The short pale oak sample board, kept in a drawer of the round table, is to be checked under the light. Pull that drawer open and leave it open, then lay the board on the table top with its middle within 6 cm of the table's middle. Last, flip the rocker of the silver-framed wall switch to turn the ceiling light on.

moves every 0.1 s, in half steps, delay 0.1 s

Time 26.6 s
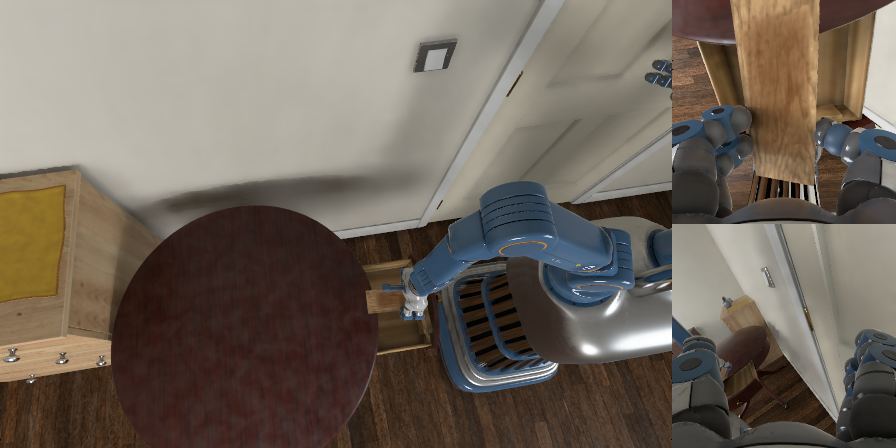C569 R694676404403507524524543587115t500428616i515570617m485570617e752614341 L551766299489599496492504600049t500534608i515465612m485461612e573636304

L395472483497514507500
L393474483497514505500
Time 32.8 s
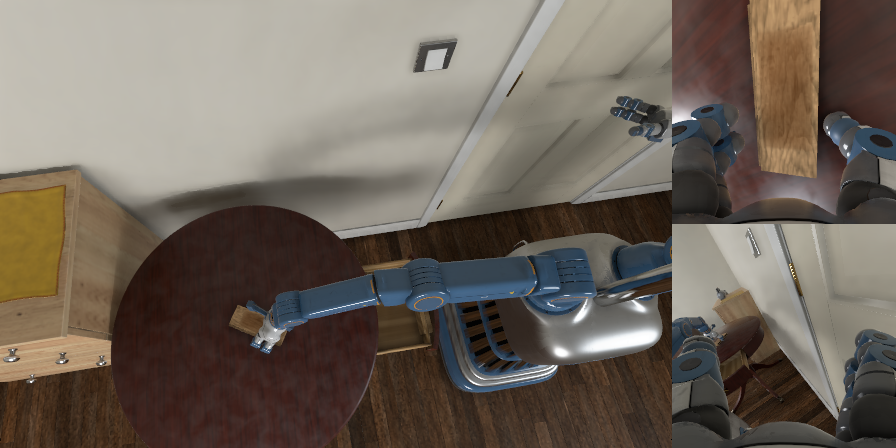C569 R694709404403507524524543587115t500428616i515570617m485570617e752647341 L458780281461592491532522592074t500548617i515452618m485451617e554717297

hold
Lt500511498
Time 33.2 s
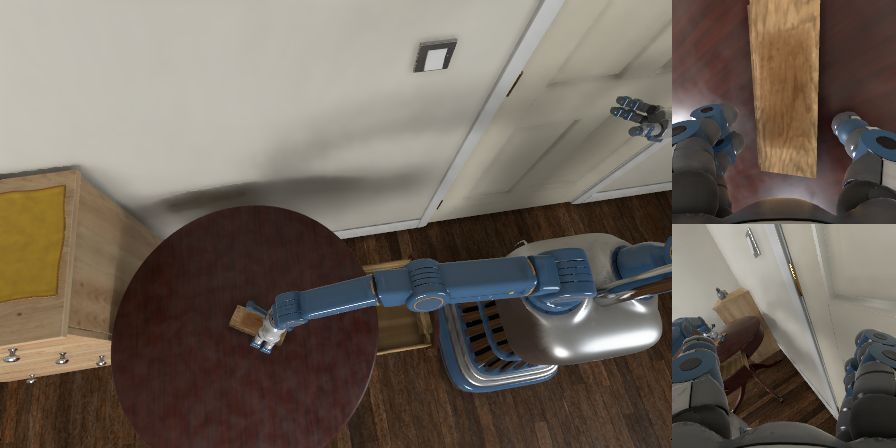C569 R694709404403507524524543587115t500428616i515570617m485570617e752647341 L458780281461592492532522592080t500555617i515452618m485451617e554717296

L501514506t500506498
L501510504t500504499
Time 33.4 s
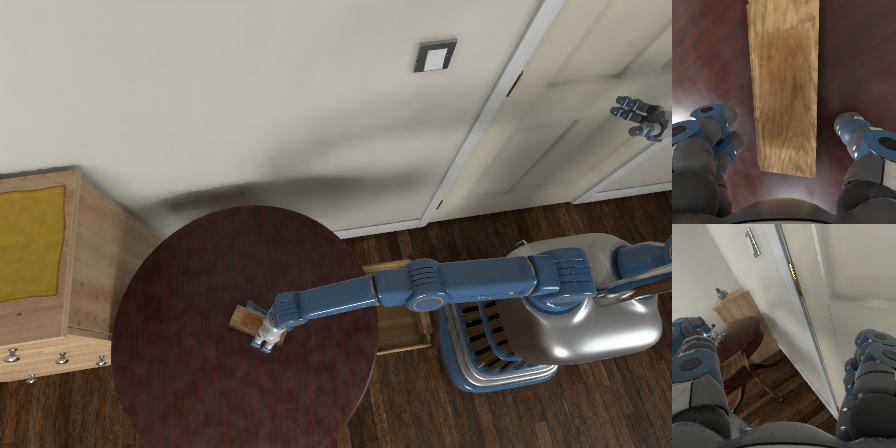C569 R694709404403507524524543587115t500428616i515570617m485570617e752647341 L458780281462592492532521592082t500556616i515452618m485451617e554717296

L503502504t500502499
L505494503t500501500
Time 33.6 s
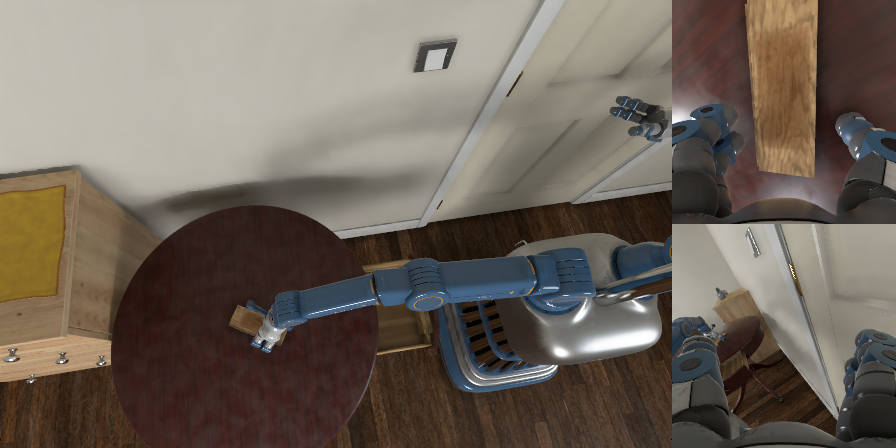C569 R694709404403507524524543587115t500428616i515570617m485570617e752647341 L458780281462592492532522592083t500557615i515452618m485451617e554717297

L509480502t500499500
L513462502t500495500
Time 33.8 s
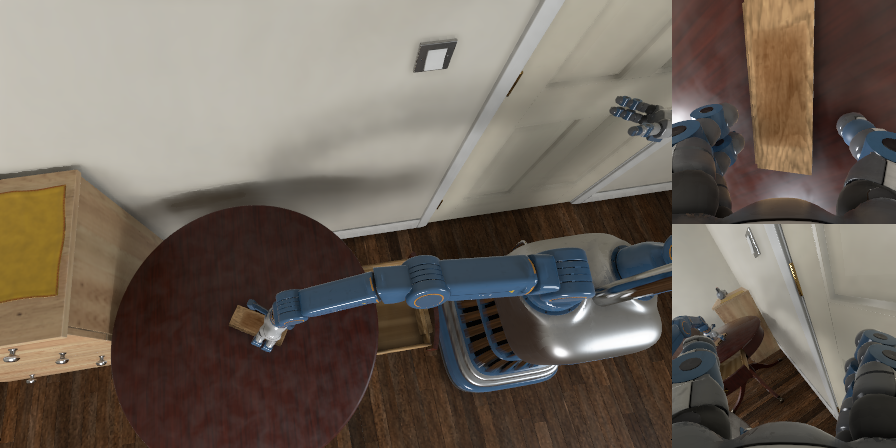C569 R694709404403507524524543587115t500428616i515570617m485570617e752647341 L459779281462592491532522592084t500558615i515452618m485451617e554714298

L518454507t500493500
L521452512500502500500
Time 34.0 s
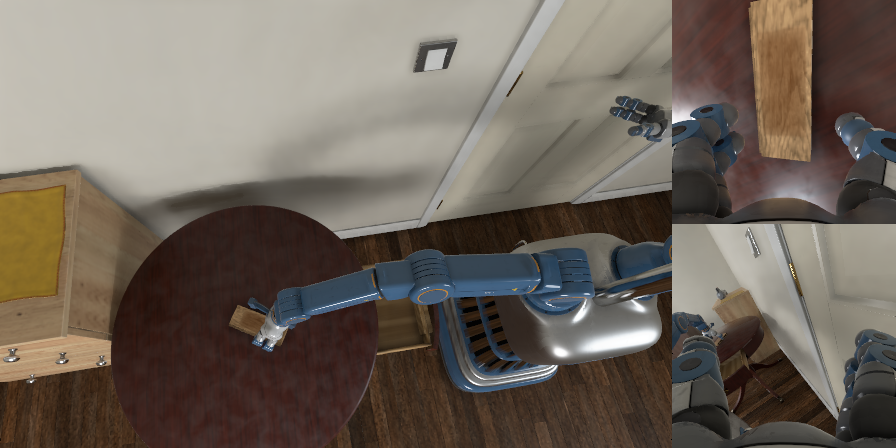C569 R694709404403507524524543587115t500428616i515570617m485570617e752647341 L461773282462592491532523592080t500554615i516452618m485451617e555704300

L529454525t500496501
L536452542502504500500
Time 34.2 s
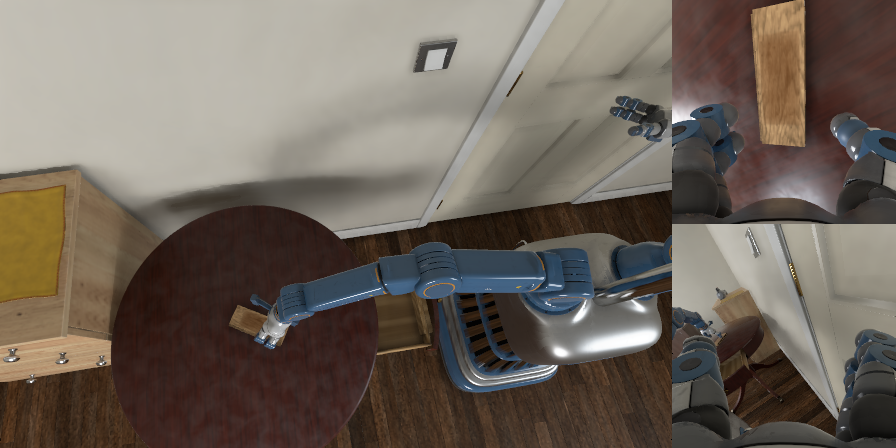C569 R694709404403507524525543587115t500428616i515570617m485570617e752647341 L463770283462592491533523592078t500552615i516452618m485451617e556700301

L545448555502506502500
L551444566504508501500t500499500
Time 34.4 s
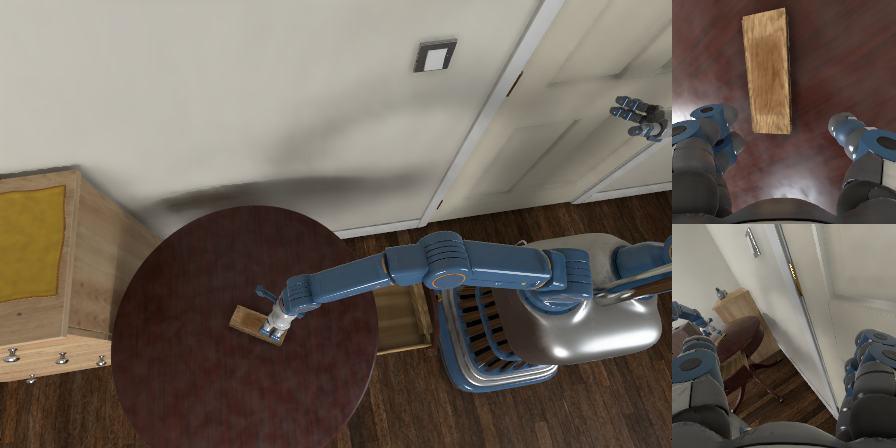C569 R694709404403507524525543587115t500428616i515570617m485570617e752647341 L467764289461592492534522591076t500551616i516452618m485451617e559691304

L554442571504508501500
L556442573505510503500
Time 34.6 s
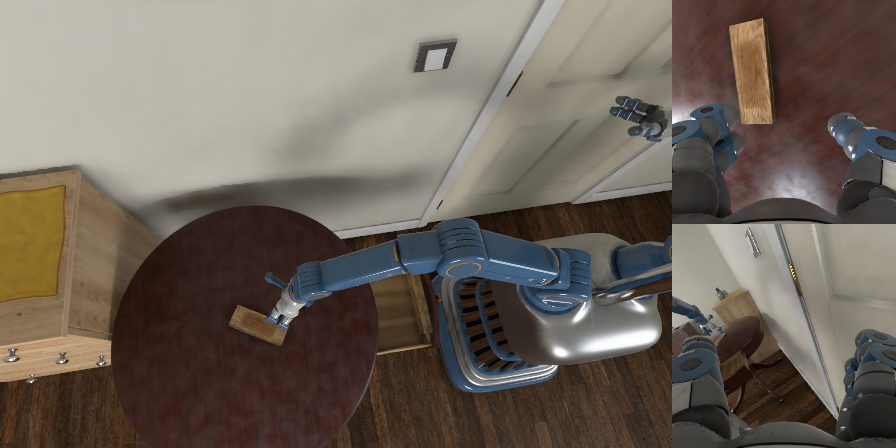C569 R694709404403507524525543587115t500428616i515570617m485570617e752647341 L473758296460592495537521591076t500550616i516452618m485451617e564681307

L557440575507510503500
L556440573509510502500
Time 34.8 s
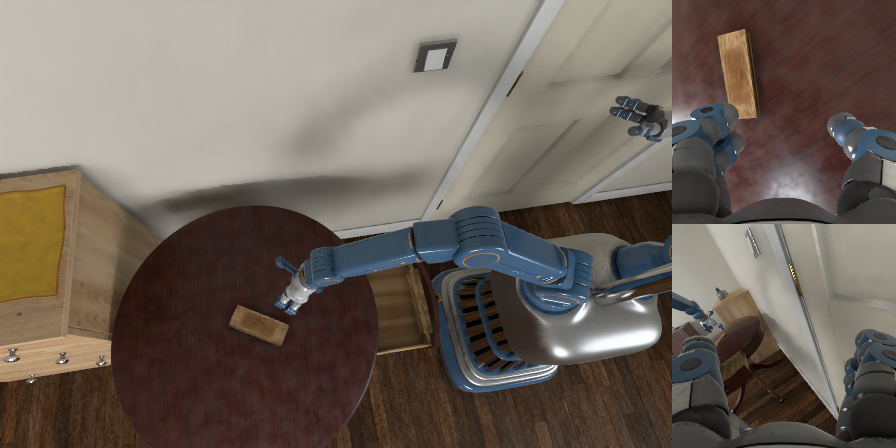C569 R694709404403507524525543587115t500428616i515570617m485570617e752647341 L479752305458591498540520589076t500550616i516452618m485451617e570672309

L558442573509512502500
L558442573509514504500
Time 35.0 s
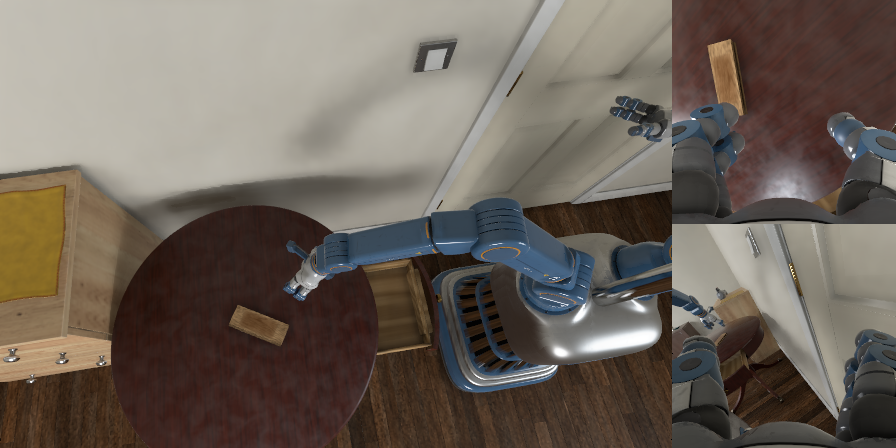C569 R694709404403507524525543587115t500428616i515570617m485570617e752647341 L485745312457590503543518588076t500550616i516452618m485451617e577664310

L558440573509514504500
L557440575511514506500
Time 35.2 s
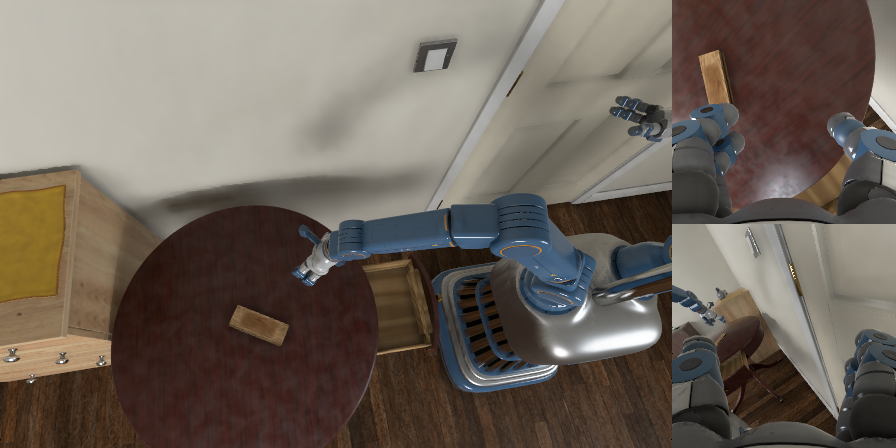C569 R694709404403507524524543587115t500428616i515570617m485570617e752647341 L492739321456589508548516586076t500550616i516452618m485451617e584658309

L557442575511516506500
L558442573511516506500
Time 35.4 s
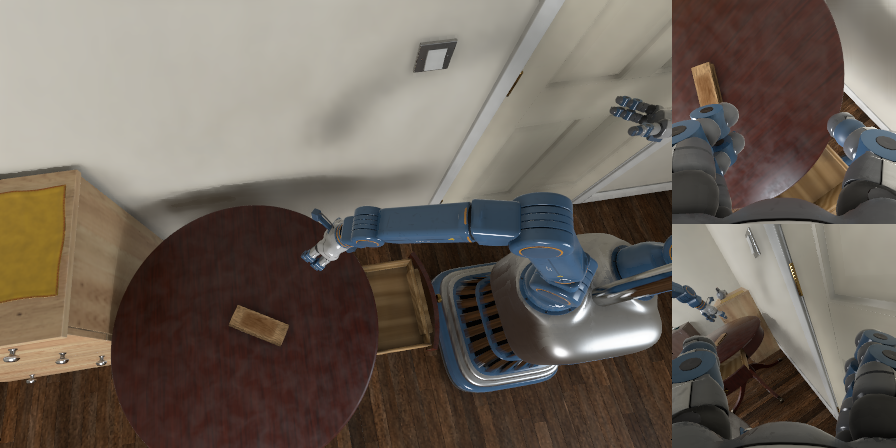C569 R694709404403507524524543587115t500428616i515570617m485570617e752647341 L498732329454588514552514584076t500550616i516452618m485451617e590653308

L558440573511516506500
L558440573513518506500
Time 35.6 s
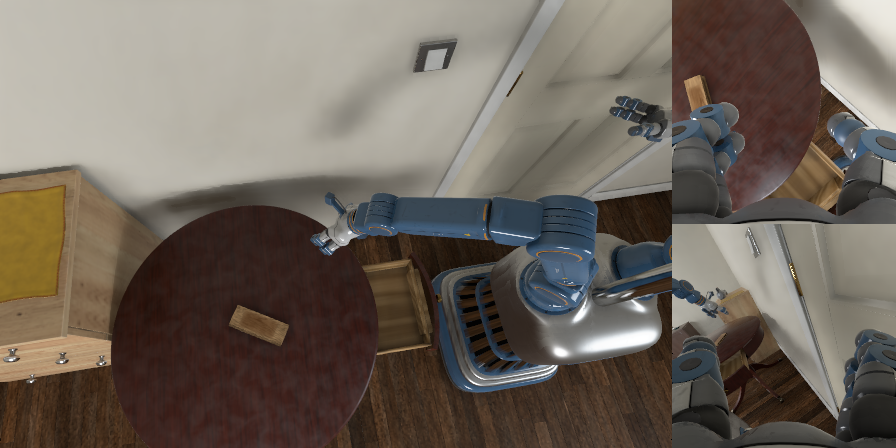C569 R694709404403507524524543587115t500428616i515570617m485570617e752647341 L504726337453586521557512581076t500550616i516452618m485451617e596649305

L558442573513520506500
L558442571514520508500
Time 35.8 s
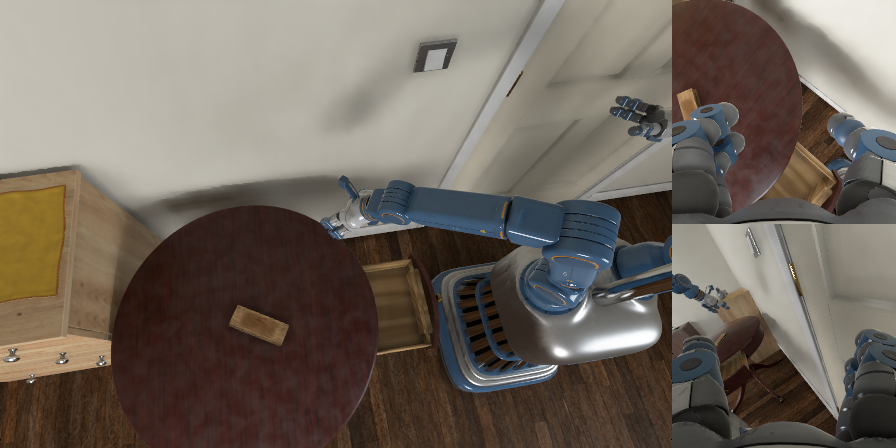C569 R694709404403507524524543587115t500428616i515570617m485570617e752647341 L511719345452583528562509578076t500550616i516452618m485451617e602646301

L560442572514520508500
L560440572516520507500
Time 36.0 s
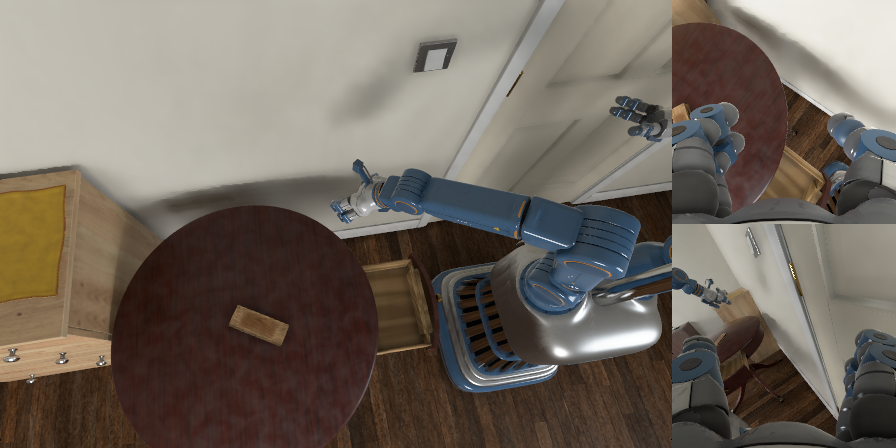C569 R694709404403507524524543587115t500428616i515570617m485570617e752647341 L517713353452580536568508573076t500550616i516452618m485451617e606644298

L558440573516520507500
L558442573516522507500
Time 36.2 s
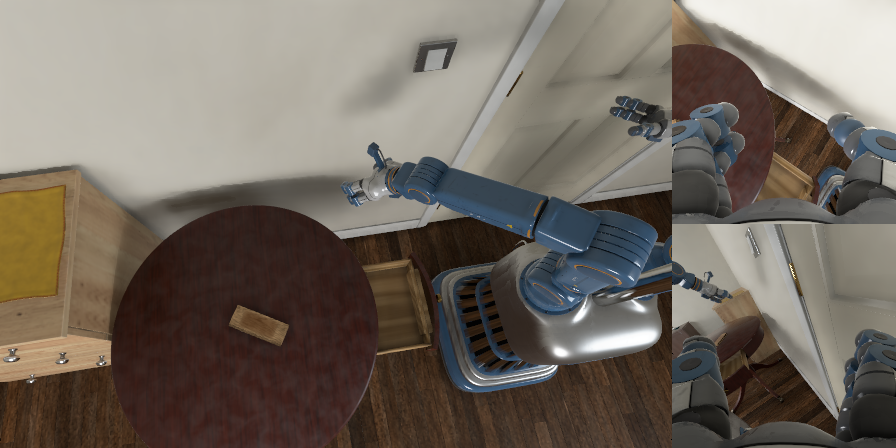C569 R694709404403507524524543587115t500428616i515570617m485570617e752647341 L524706361453576544573506568076t500550616i516452618m485451617e610643295

L558442573518524507500
L558440571518524507500
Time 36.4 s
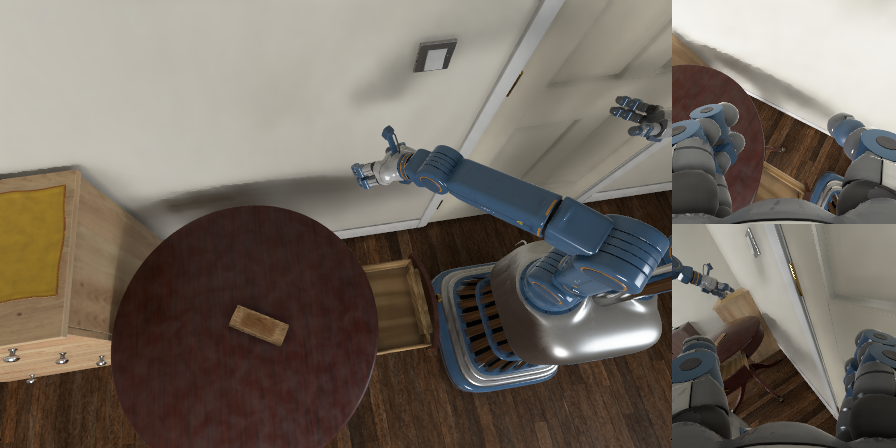C569 R694709404403507524524543587115t500428616i515570617m485570617e752647341 L530700369454572552578504562076t500550616i516452618m485451617e612643293

L558440571518524507500
L558440571518524507500
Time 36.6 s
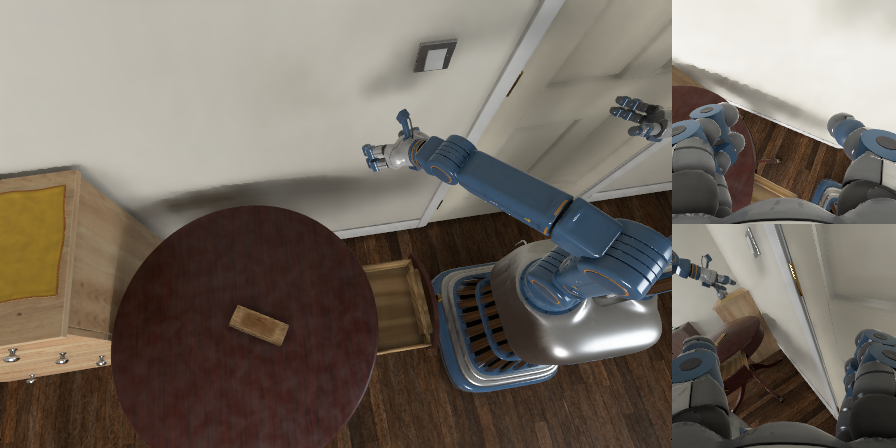C569 R694709404403507524524543587115t500428616i515570617m485570617e752647341 L537693376458567561583503555076t500550616i516452618m485451617e614642291

L553444568515522505500
L548448560515520503500
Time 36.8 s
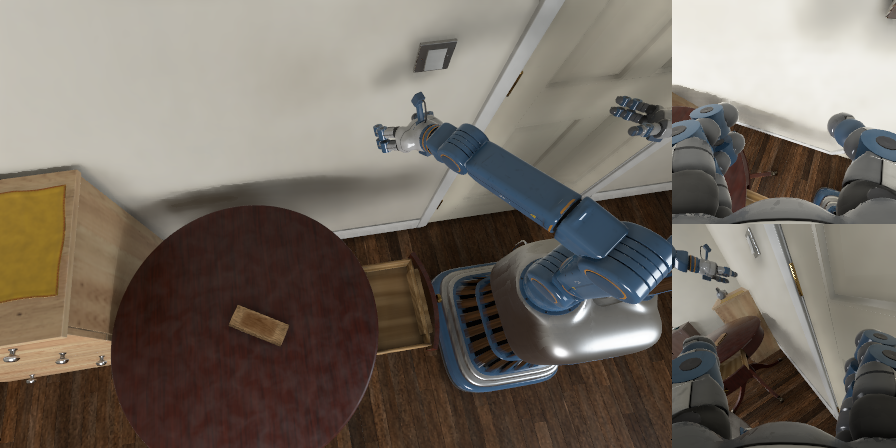C569 R694709404403507524524543587115t500428616i515570617m485570617e752647341 L543687384462562568588502548076t500550616i516452618m485451617e614643289

L542456549513518504500
L532466539511514504500
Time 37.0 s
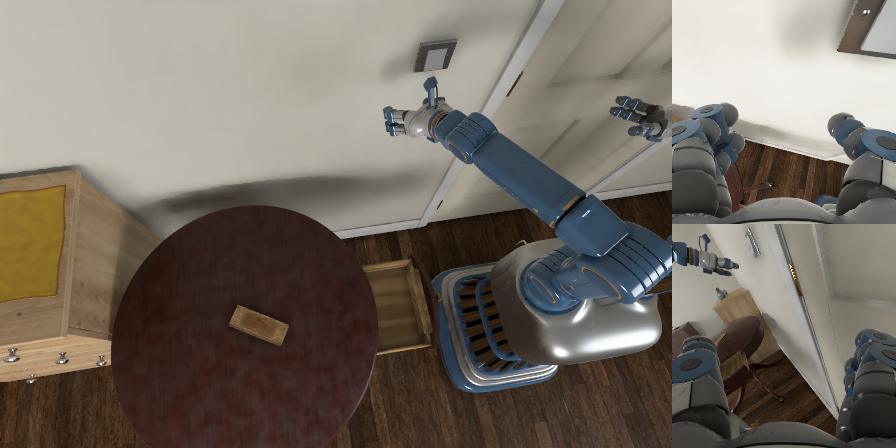C569 R694709404403507524524543587115t500428616i515570617m485570617e752647341 L548681391466558574591500541076t500550616i516452618m485451617e614643289

L524474530509510502500
L516482521506508501500
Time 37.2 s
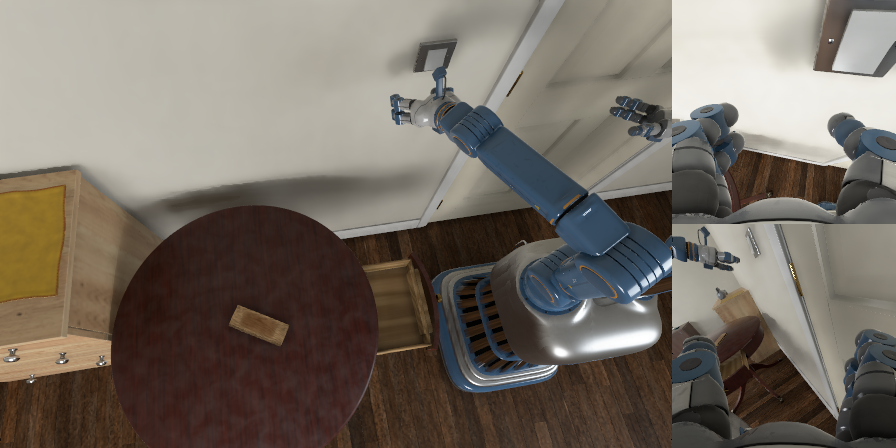C569 R694709404403507524524543587115t500428616i515570617m485570617e752647341 L551678395469555578593500537076t500550616i516452618m485451617e613643289

L510490512
hold
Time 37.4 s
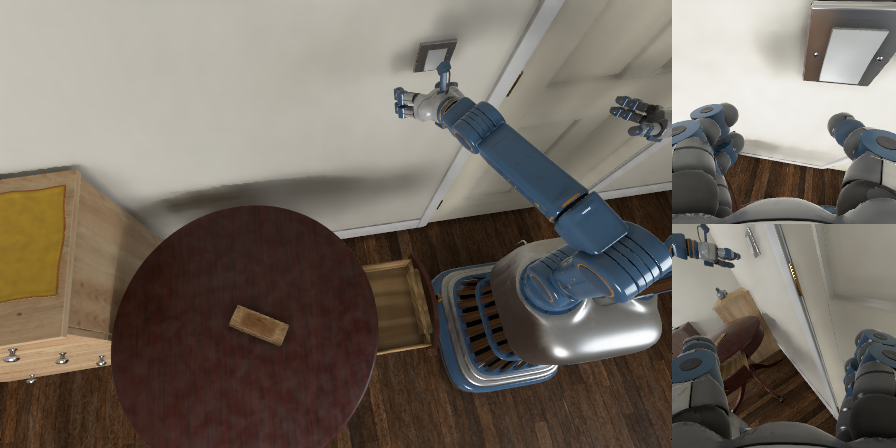C569 R694709404403507524524543587115t500428616i515570617m485570617e752647341 L553676397471553579594500535076t500550616i516452618m485451617e613643290

hold
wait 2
L495502519
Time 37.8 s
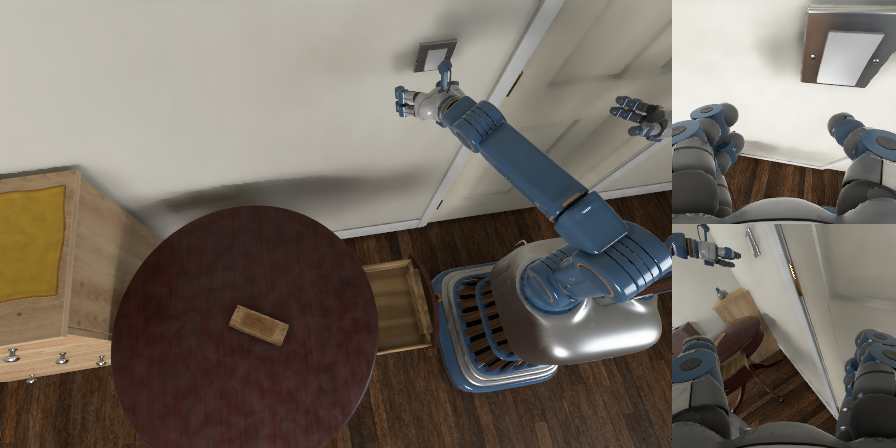C569 R694709404403507524524543587115t500428616i515570617m485570617e752647341 L553676397471553579594500535076t500550616i516452618m485451617e613643290

L493504540
L492504544
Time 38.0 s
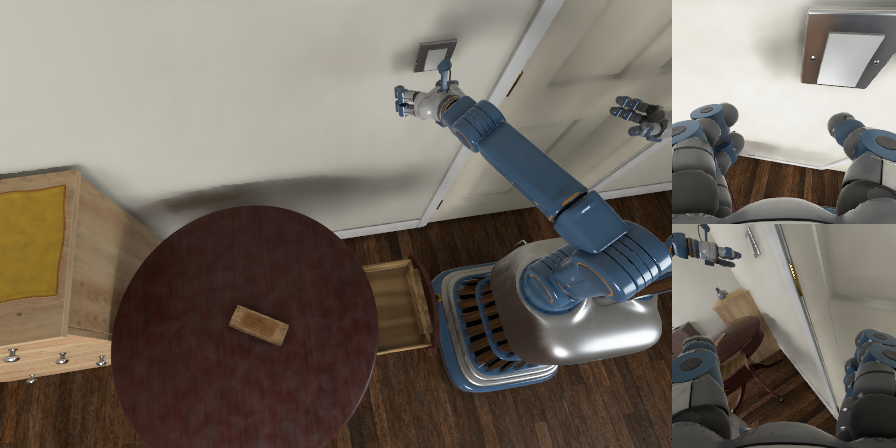C569 R694709404403507524524543587115t500428616i515570617m485570617e752647341 L553676398471553580594500535076t500550616i516452618m485451617e612643291

L493502538
L496500525
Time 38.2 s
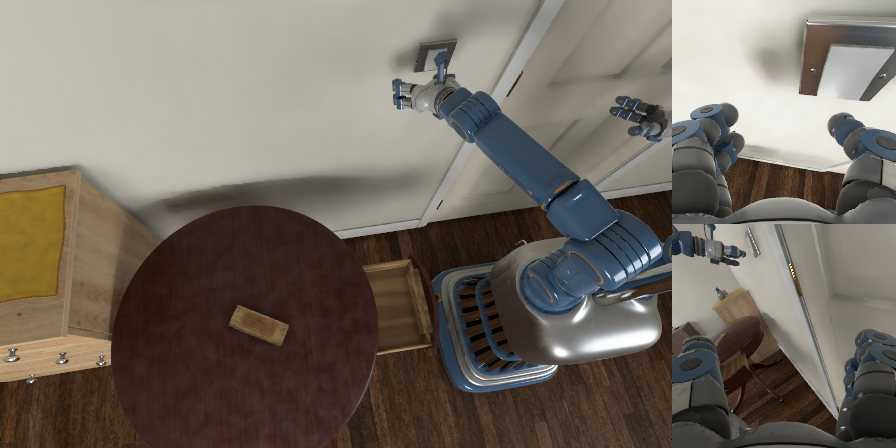C569 R694709405403507524525543587115t500428616i515570617m485570617e752647341 L552677404471553579594500535076t500550616i516452618m485451617e610643295

L497500519
L499500514
